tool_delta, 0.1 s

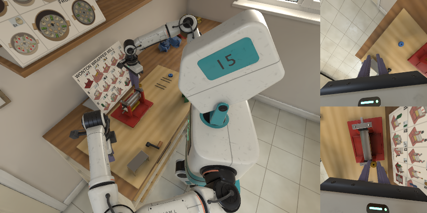R -153 760 807, -1 100 -1, -69 0 73, 24. L -208 724 330, 0 100 0, -29 0 96, 22. Base. Camera 1773, 0 77 64, 100 0 0

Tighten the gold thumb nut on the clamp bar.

R500500501500499538492 L500500500 B500500500
